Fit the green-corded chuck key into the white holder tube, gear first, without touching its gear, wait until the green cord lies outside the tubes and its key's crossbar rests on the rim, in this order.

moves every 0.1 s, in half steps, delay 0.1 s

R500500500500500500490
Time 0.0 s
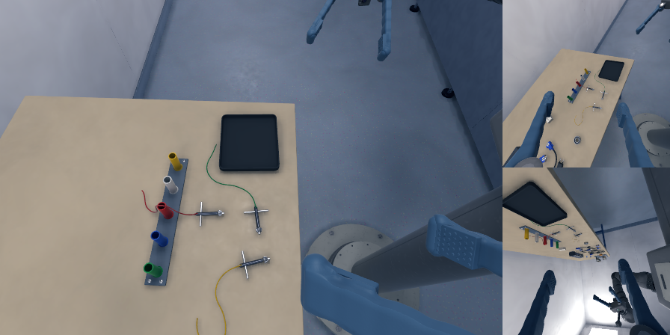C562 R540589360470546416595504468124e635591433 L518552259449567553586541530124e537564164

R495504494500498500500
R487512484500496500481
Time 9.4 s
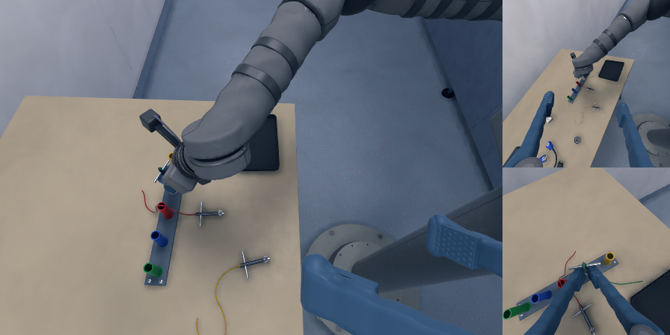C562 R449634315447582523540500592005e535560363 L518552259449567553586541530124e537564164

R500518500e499496494
R500510500e498496496
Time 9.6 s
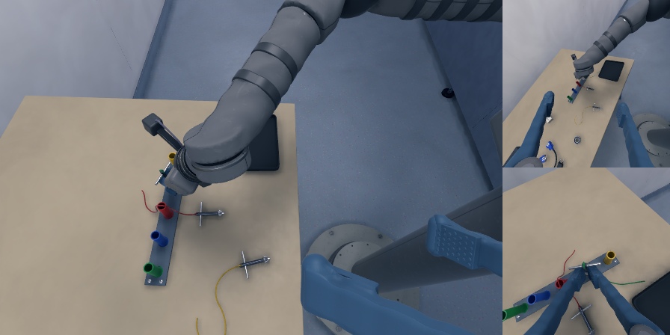C562 R449636315447582523540500592005e535560362 L518552259449567553586541530124e537564164

hold
hold
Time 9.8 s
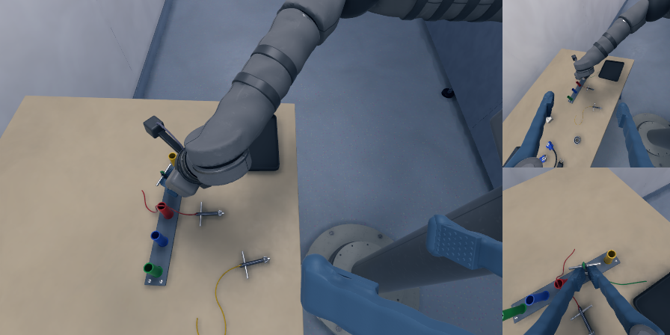C562 R449637315447582523540500592005e535559362 L518552259449567553586541530124e537564164

hold
hold
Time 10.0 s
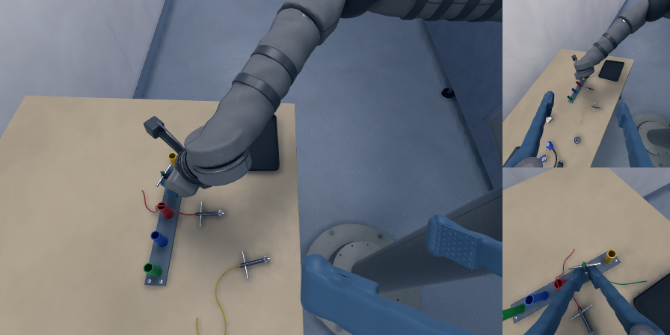C562 R449637315447582523540500592005e535559362 L518552259449567553586541530124e537564164

hold
R500500500500500500522
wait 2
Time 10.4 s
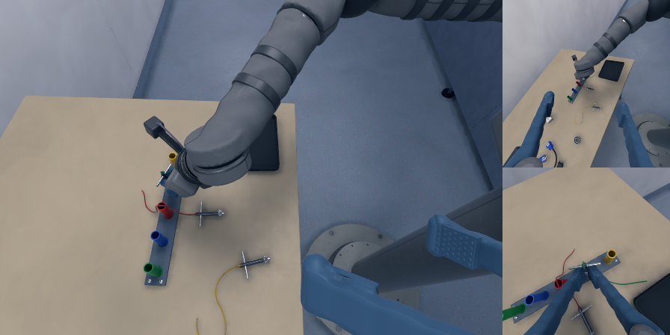C562 R449637315447582523540500592005e535559362 L518552259449567553586541530124e537564164

hold
hold
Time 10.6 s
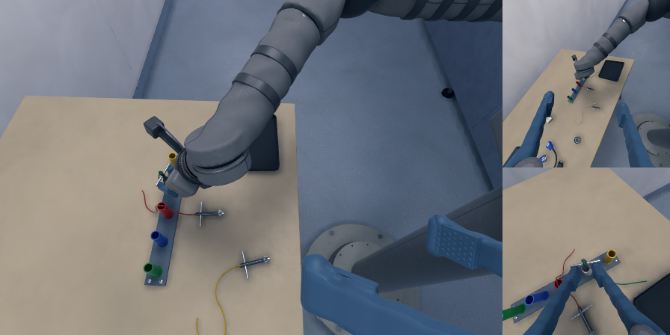C562 R449637315447582523540500592028e535559362 L518552259449567553586541530124e537564164

hold
R500506500
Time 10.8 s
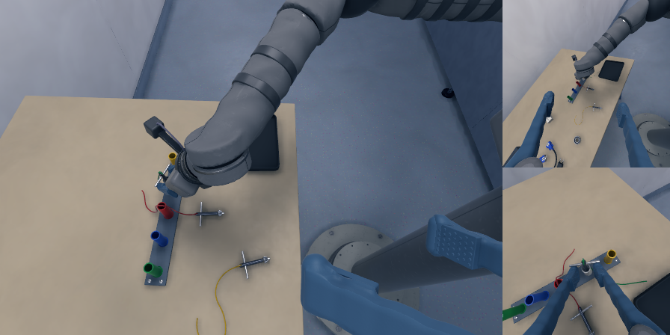C562 R449637315447582523540500592028e535559362 L518552259449567553586541530124e537564164

R498516501
R498526501
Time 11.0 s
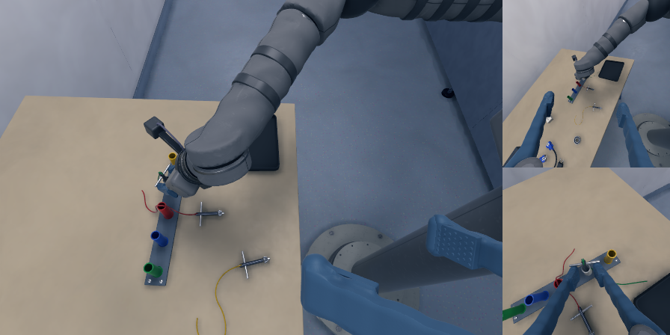C562 R449638315447582523540500592028e535560362 L518552259449567553586541530124e537564164

R498528501
R505522497
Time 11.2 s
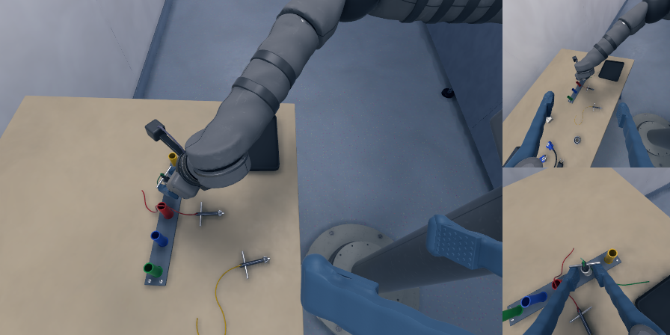C562 R449640315448582523540500592028e535562361 L518552259449567553586541530124e537564164

R514510493
R533490486
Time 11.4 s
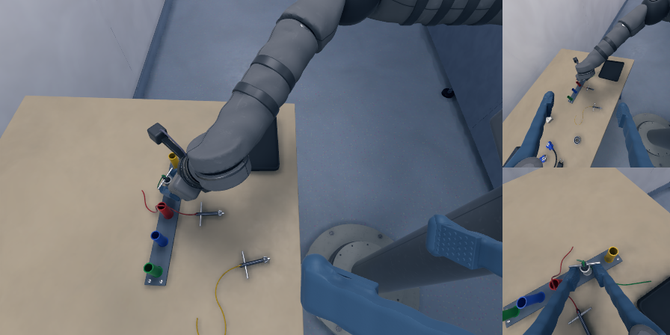C562 R450642315447582523540500592028e535562361 L518552259449567553586541530124e537564164

R552466478
R561442474500500500540
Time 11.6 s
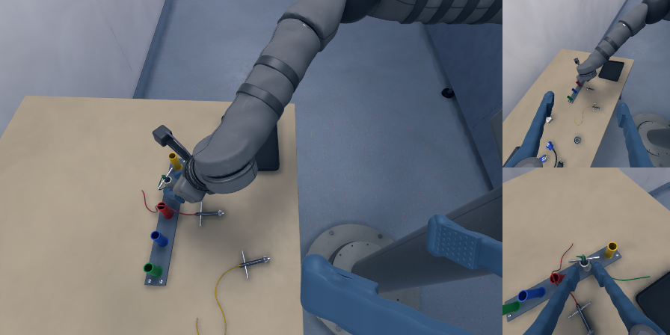C562 R455638313447582523540500592028e535560362 L518552259449567553586541530124e537564164

R561426474500500500540
R554416477499500498540
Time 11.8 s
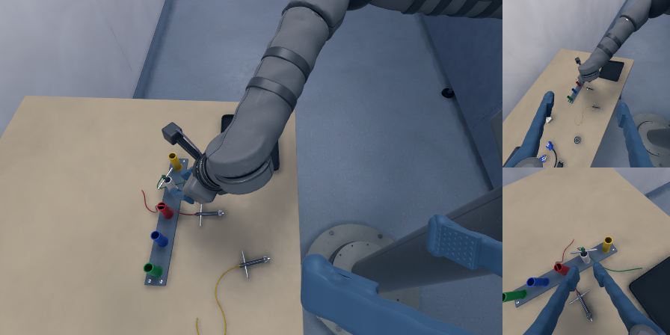C562 R459633311447581523540500592028e535554364 L518552259449567553586541530124e537564164

R548410480501500497540
R538418486501500497540e507444505
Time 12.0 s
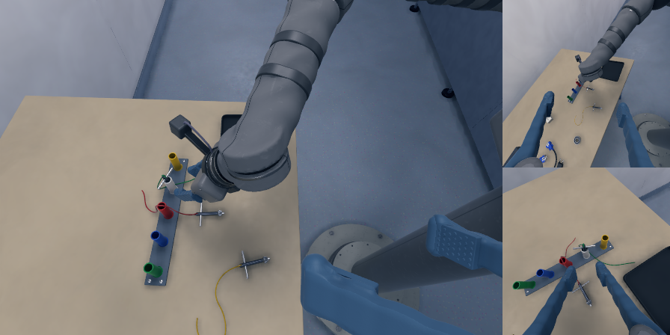C562 R464626309447582522539500592065e536548365 L518552259449567553586541530124e537564164

R528436488501500497514
R515460495
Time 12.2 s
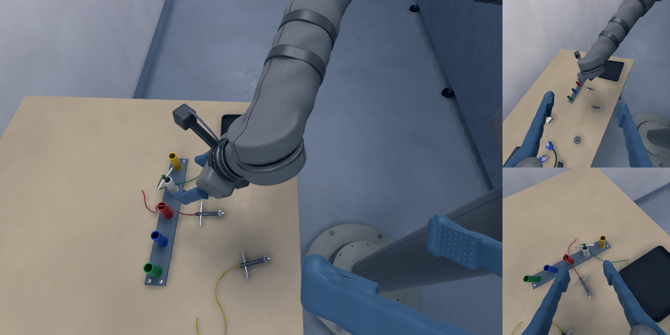C562 R466619308447582522539500592068e536544366 L518552259449567553586541530124e537564164

hold
R502494499500502500500
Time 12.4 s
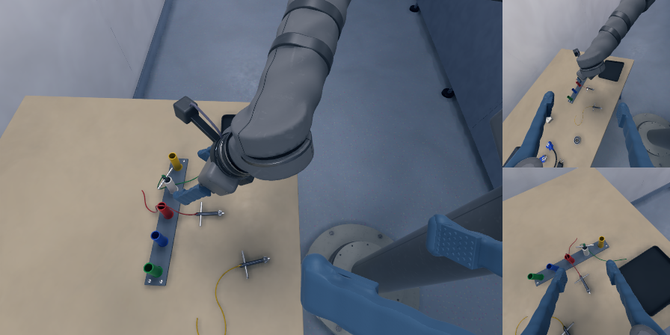C562 R467617308447582523539500592079e537542366 L518552259449567553586541530124e537564164

hold
R499500498
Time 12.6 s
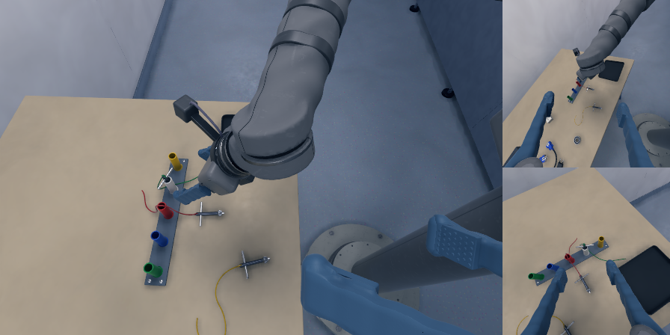C562 R467617308447582523540500592079e537542365 L518552259449567553586541530124e537564164

hold
hold
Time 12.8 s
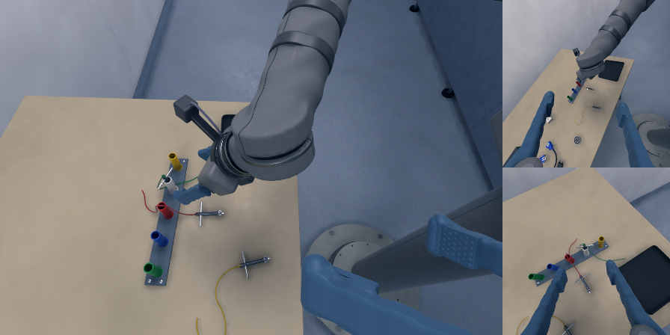C562 R467617307447582523540500592079e537542365 L518552259449567553586541530124e537564164

hold
hold
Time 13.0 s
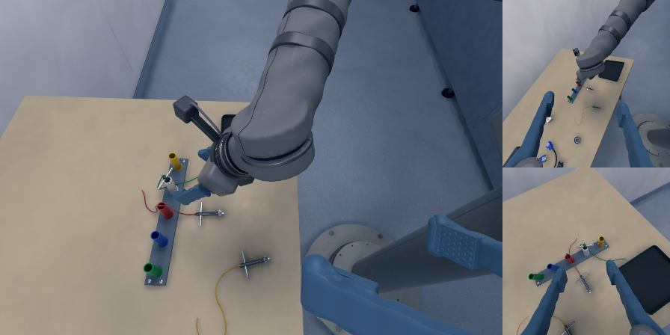C562 R467617307447582523540500592079e537542365 L518552259449567553586541530124e537564164

hold
hold
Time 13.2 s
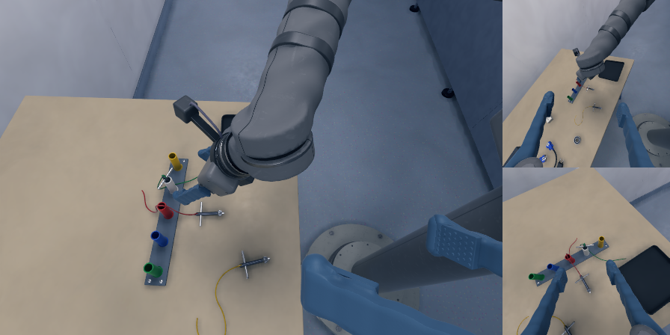C562 R467617307447582523540500592079e537542365 L518552259449567553586541530124e537564164

hold
hold
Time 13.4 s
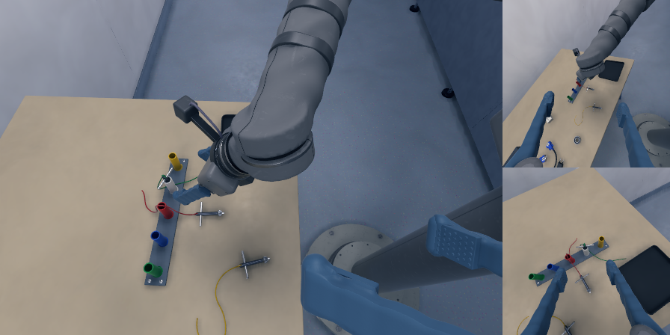C562 R467617307447582523540500592079e537542365 L518552259449567553586541530124e537564164

hold
hold
